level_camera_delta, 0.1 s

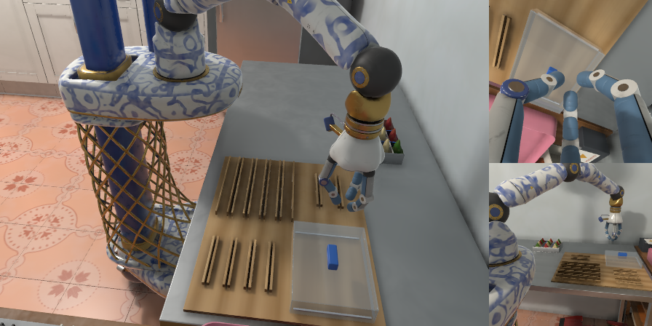R 201 478 537, 0 100 -1, 99 0 -13, 18, tips 0 -17 147, 15 9 147, -15 9 147. Base. Camera 629, 1 60 80, 100 -2 0

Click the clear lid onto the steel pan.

R500500500t500500500i500500500m500500500 B489468504
